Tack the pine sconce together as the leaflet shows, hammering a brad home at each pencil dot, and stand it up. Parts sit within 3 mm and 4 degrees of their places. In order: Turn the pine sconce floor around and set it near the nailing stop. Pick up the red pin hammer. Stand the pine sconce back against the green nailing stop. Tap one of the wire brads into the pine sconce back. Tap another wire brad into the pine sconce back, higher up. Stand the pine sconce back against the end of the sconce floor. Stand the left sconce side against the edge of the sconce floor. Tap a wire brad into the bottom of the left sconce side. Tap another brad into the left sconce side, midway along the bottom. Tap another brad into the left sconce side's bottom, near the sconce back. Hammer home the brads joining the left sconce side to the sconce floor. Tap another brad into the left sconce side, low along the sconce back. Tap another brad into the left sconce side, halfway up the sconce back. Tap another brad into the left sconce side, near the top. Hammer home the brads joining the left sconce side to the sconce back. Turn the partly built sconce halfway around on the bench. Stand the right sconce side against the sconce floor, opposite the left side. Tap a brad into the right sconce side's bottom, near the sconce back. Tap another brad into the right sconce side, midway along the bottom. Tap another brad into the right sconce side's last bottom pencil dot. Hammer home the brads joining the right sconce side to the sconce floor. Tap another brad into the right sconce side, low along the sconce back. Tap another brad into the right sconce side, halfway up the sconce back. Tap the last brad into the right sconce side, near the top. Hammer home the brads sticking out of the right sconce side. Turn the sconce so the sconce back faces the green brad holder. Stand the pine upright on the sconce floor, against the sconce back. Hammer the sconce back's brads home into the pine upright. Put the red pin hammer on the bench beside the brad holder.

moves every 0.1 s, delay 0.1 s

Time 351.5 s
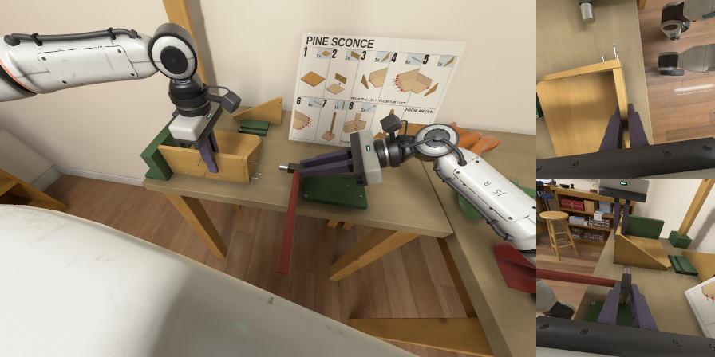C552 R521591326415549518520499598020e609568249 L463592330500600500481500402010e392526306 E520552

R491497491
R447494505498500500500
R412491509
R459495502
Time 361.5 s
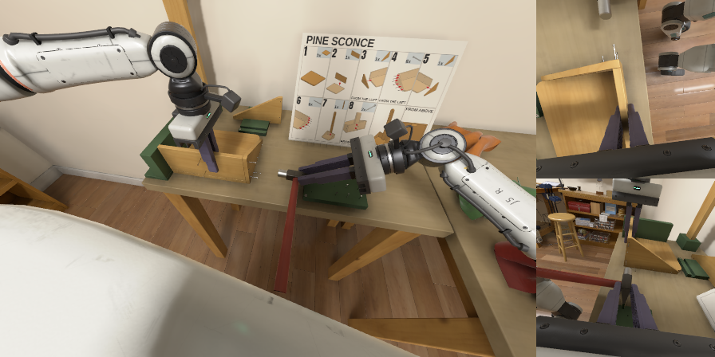C552 R520590322414549515517500599020e611567245 L463592330500600500482500402010e392526306 E520552

hold
R478497502499500499500
R458495504
R456495504499499499500
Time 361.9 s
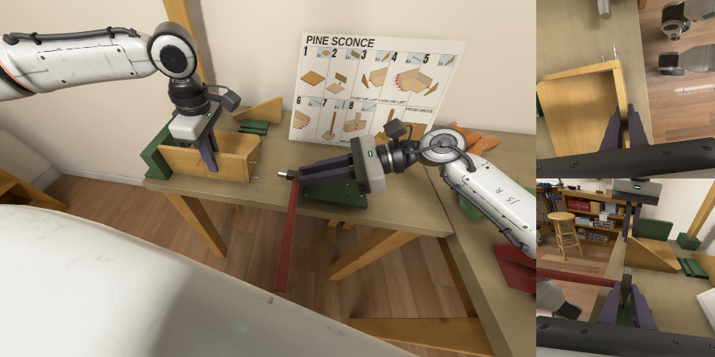C552 R516590322415550515517500599020e610567247 L463592330500600500482500402010e392526306 E520552

R466496503499499499500
R476497502499500500500
R483498501499500501500
R487498501500500503500
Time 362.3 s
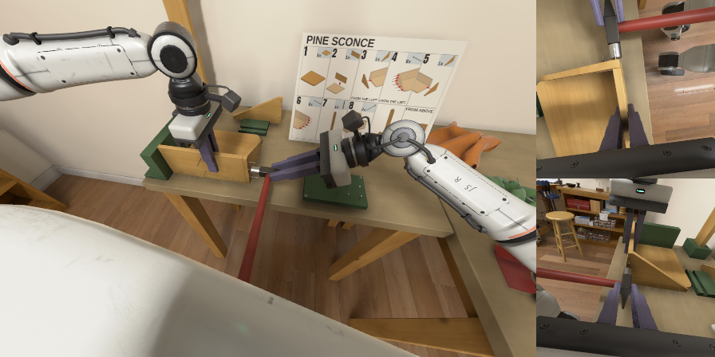C552 R501588323416552514516500599020e604567256 L463592330500600500482500402010e392526306 E520552

R483498501500500504500
R478497501500500504500
R474497501500500505500
R473496501 L498501499
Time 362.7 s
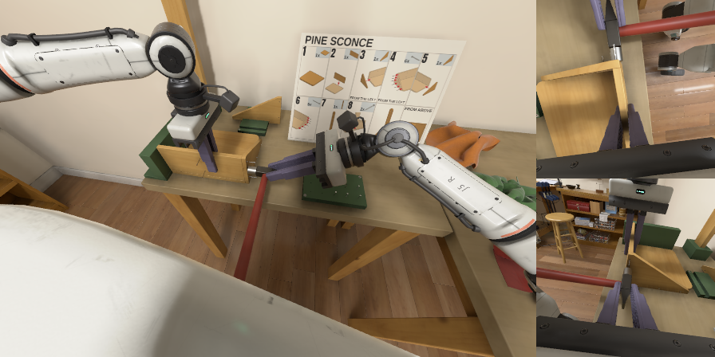C552 R499589324415551514516500599020e602567256 L462592330500600500482500402010e390526306 E520552

R472496501
hold
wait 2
R472496501
hold
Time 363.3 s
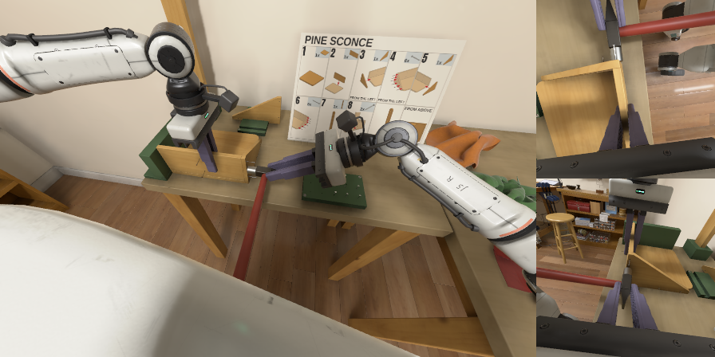C552 R499589324415551514516500599020e601567256 L462592330500600500482500402010e390526306 E520552

R473496501 L498502499
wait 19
R475496501
R487497500500500502500
R502498499500500500500
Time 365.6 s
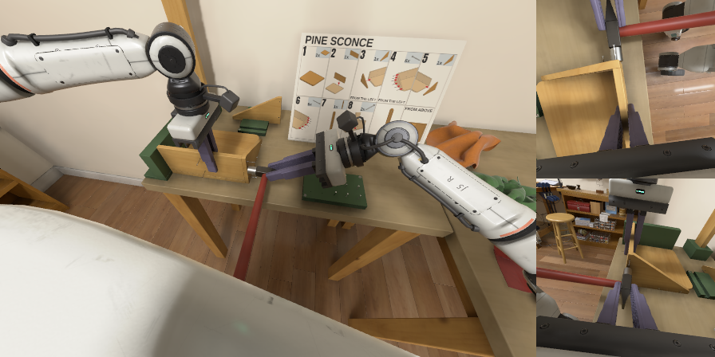C552 R499589324415551514516500599020e602567256 L463592330500600500482500402010e390526306 E520552

R522500498
R539502496499500503500
R530501496 L497502500
hold
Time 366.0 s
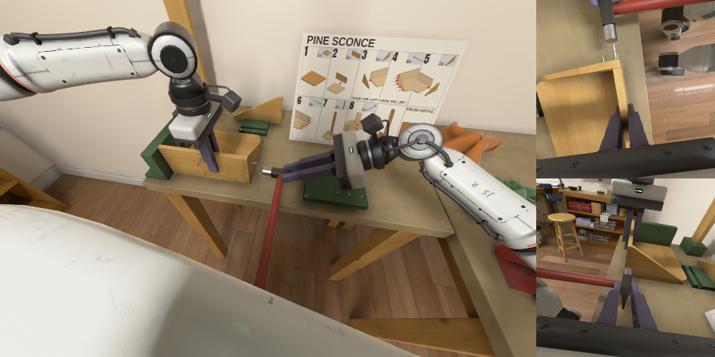C552 R511589322414549514516500599020e607567251 L463592330500600500481500402010e392526306 E520552

hold
hold
R481498502499501499500 L497501500
R465497504
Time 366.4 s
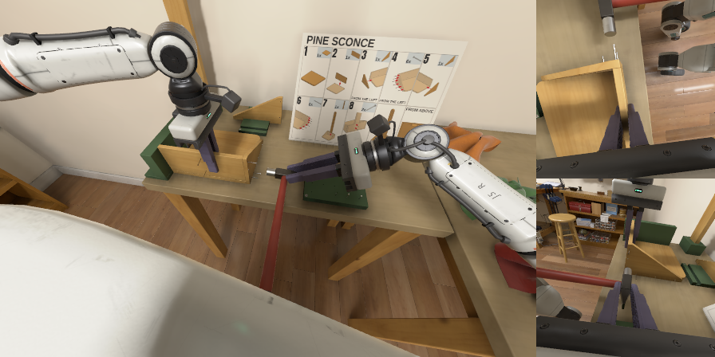C552 R511589322415550514516500599020e608568250 L463592330500600500481500402010e392526306 E520552

R469498502
R481499501
R486499501500500502500
R485498501500500503500
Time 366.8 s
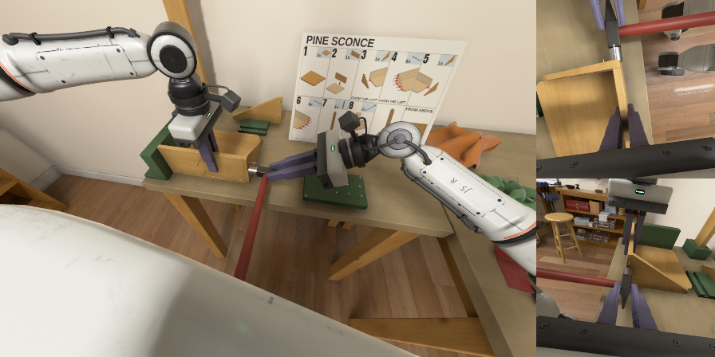C552 R500588323415551514517500599020e603567256 L463592330500600500482500402010e392526306 E520552

R479498501500500504500
R475497501500500505500
R473497501 L498501500
hold
